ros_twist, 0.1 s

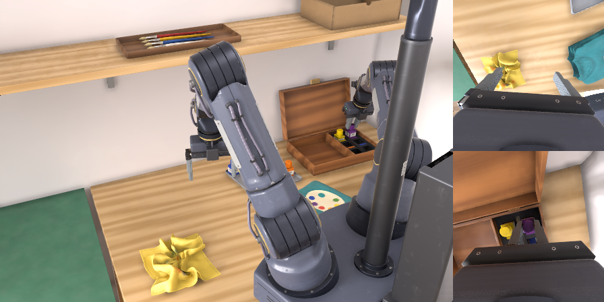R 552 -675 76, 33 -15 -93, -41 -91 0, 23. L 447 103 232, 6 -4 -100, -53 -85 0, 110. Base. Camera -443 749 962, 68 -53 -51, -63 -78 -2

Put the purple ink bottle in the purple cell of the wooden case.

right_twist: {linear: {x: 0.001, y: 0.003, z: -0.037}, angular: {x: 0.00, y: 0.00, z: 0.00}}
right_gripper: {position: 0.019}
left_twist: {linear: {x: 0.000, y: 0.000, z: 0.000}, angular: {x: 0.00, y: 0.00, z: 0.00}}
left_gripper: {position: 0.110}
cmd_vel: {linear: {x: 0.000, y: 0.000}, angular: {z: 0.00}}
